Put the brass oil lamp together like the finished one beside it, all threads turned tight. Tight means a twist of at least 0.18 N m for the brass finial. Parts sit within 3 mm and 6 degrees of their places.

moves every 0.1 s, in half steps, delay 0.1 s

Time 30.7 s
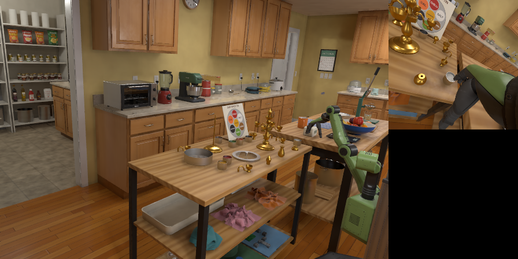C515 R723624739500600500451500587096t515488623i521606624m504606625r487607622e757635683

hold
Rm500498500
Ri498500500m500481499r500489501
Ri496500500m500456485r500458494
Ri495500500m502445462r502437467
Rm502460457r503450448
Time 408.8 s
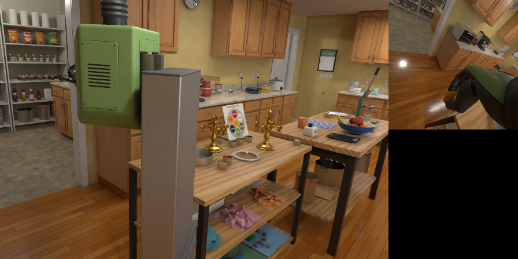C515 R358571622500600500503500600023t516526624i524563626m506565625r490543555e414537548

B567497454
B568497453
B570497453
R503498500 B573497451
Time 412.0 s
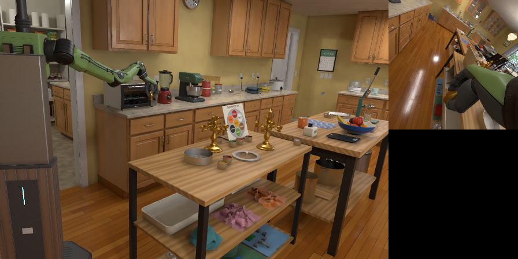C515 R428571763500600500592500538022t515526624i525562626m506565625r490543555e383537681

B544499472
B541499473
B537499477
Rt503515496i498491497 B534500479
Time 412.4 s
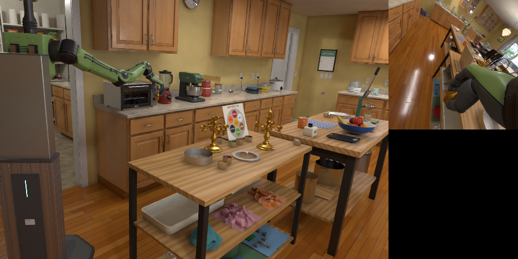C515 R438571769500600500595500530022t515526624i525562626m506565625r490543555e387537692

B530500482
R497496500 B527500483
B523500484
B519500487
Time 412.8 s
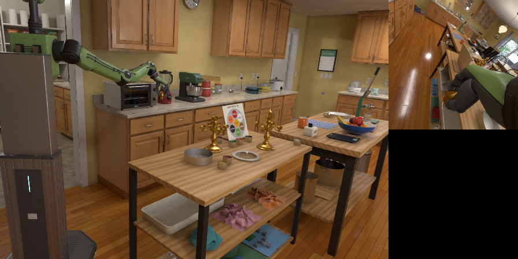C515 R445571774500600500597500525022t516526624i524563626m506565625r490543555e390537700

B515500490
B511500491
B507500493
hold
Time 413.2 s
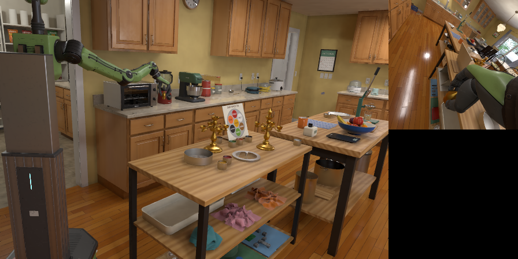C515 R449571776500600500597500523022t516526624i524563626m506565625r490543555e392537704

hold
hold
hold
hold
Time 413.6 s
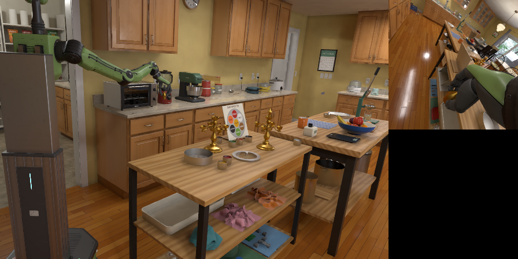C515 R449571775500600500597500522022t516526624i524563626m506565625r490543555e392537704

R498500501t501515496
hold
hold
hold
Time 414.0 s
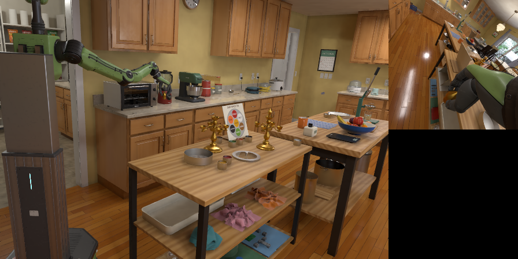C515 R449571775500600500597500522022t516526624i524563626m506565625r490543555e393538704

B501500499
B504500495
B509500487
B515500478
R503500500 B521499471
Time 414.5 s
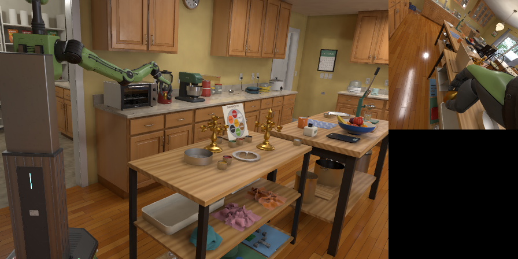C515 R451571774500600500598500521022t516526624i524563626m506565625r490543555e394538703

B527499464
B532499457
B537499451
B542498442
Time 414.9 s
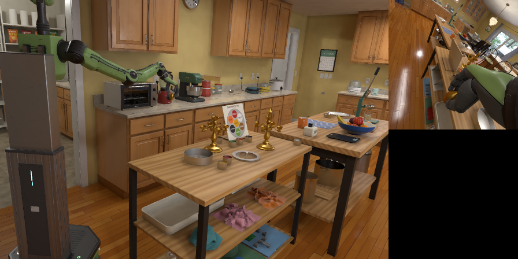C515 R466571767500600500599500510022t516526624i524563626m506565625r490543555e401537703

R500500500 B546497436
R503500498 B549497430
B553497427
B556496422
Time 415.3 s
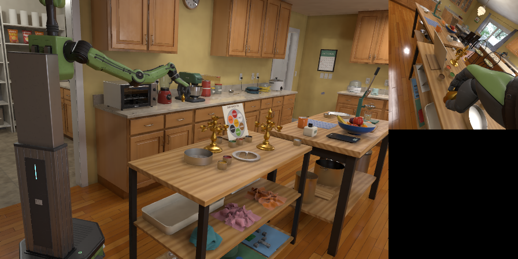C515 R488571753501600500600499492022t516526624i524563626m506565625r490543555e413537701

B559495417
B560495415
Rt500515496m500494498 B561495416
B562495414
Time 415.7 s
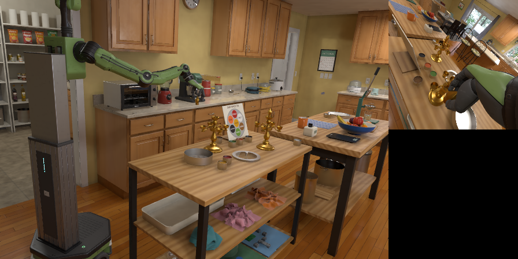C515 R513571728500600499595499469022t516526624i524563626m506565625r490543555e427537695

B562495412
B563494413
B562494414
B561495417
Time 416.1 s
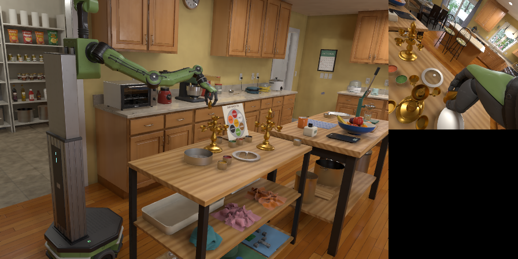C515 R532571696500600499584499446022t515526624i524562626m506565625r490543555e441537686

B558495420
B556495422
B553495426
B550496433
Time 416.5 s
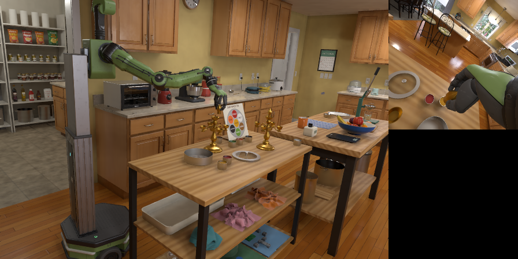C515 R542571662500600499569500428022t515526624i524562626m506565625r490543555e452537673

B546496438
R498498501 B541497444
B537497451
Rt502515496 B532498459
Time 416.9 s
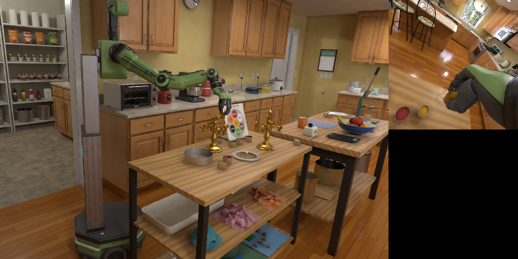C515 R545572633500600499554500416022t515526624i524562626m506565625r490543555e458537662

B526498467
R497498502 B521498475
R498496504 B516499482
R499496506 B510499490
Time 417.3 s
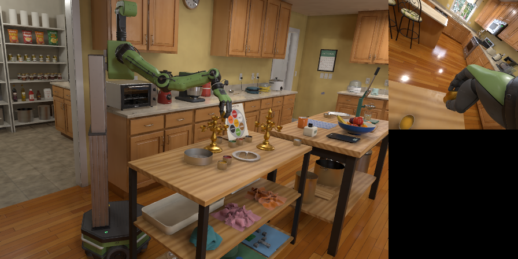C515 R543572615500600500544500410022t515526624i524562626m506565625r490543555e460537654

B504499496
hold
hold
hold
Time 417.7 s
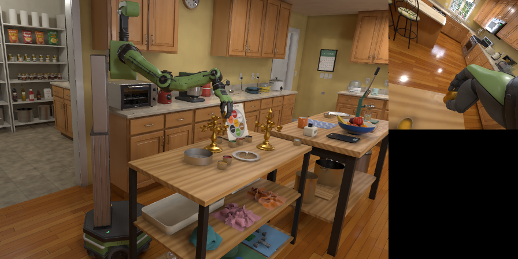C515 R544571614500600500543500410022t515526624i524562626m506565625r490543555e462537654

hold
R500500500
hold
hold
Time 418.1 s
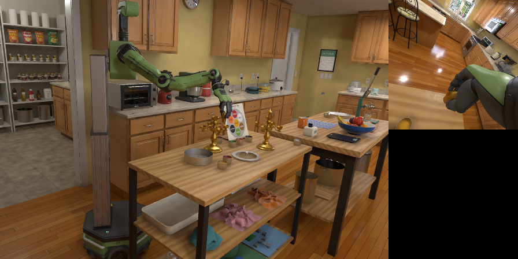C515 R544571614500600500543500410022t515526624i524562626m506565625r490543555e461538654

hold
hold
Rt503515497
B500500496
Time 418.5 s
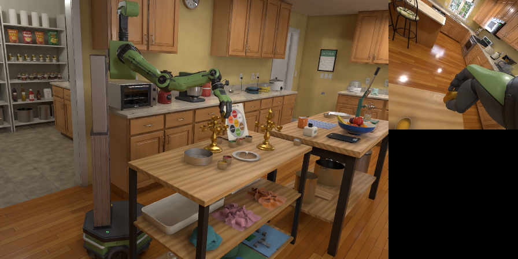C515 R543571613500600500542500409022t515526624i524562626m506565625r490543555e461538653

B500500483
B500500468
R496498495 B500500460
B500500467
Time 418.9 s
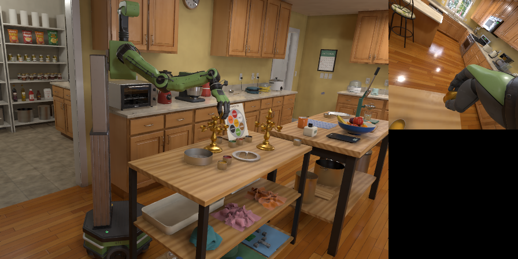C515 R536571604500600499537499407023t516526625i524563626m506564625r490543555e455538647

R499498498
R503498508
hold
hold
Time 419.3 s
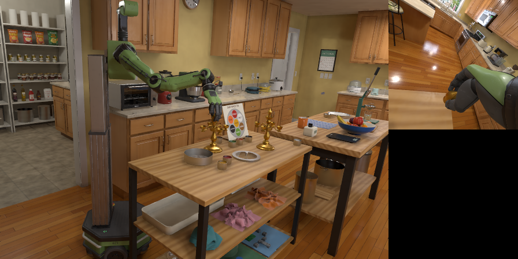C515 R530571595500600500533500406023t516526625i524563626m506564625r490543555e452537645

hold
hold
hold
Rt501515496
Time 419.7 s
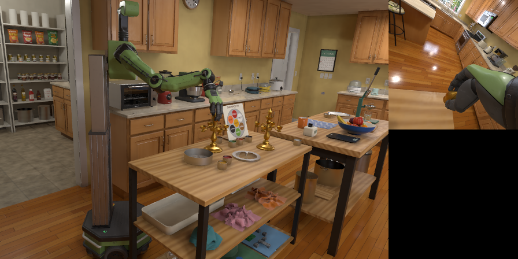C515 R530571597500600500533500406023t516526625i524563626m506564625r490543555e453538645

hold
hold
hold
hold
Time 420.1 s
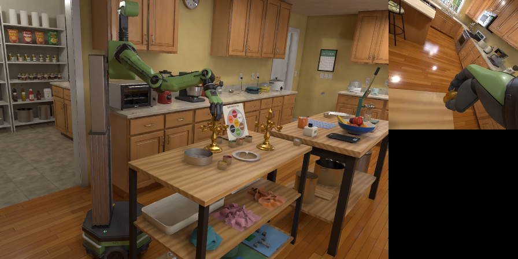C515 R530571597500600500533500406023t516526625i524562626m506564625r490543555e453538645

hold
hold
hold
hold
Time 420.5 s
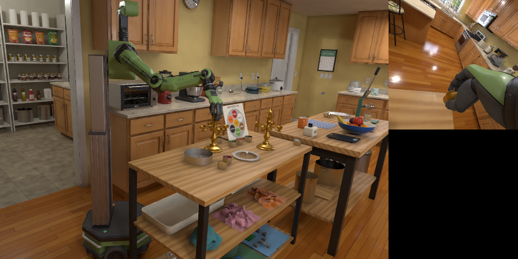C515 R530571597500600500533500406023t516526625i524562626m506565625r490543555e453538645

hold
R498498501
hold
R500498503
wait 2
R506514531498488504500
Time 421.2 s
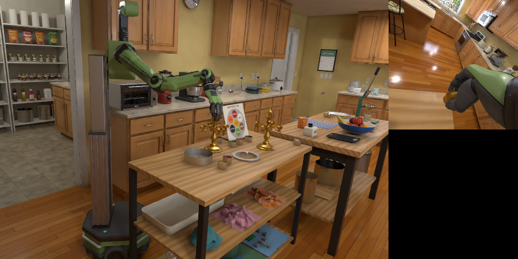C515 R530571597500600500533500406023t516526625i524562626m506565625r490543555e453538645

R513528563495474506500
R521534587493466508500
R525524594495464506500
R530516600498464504500t500515496
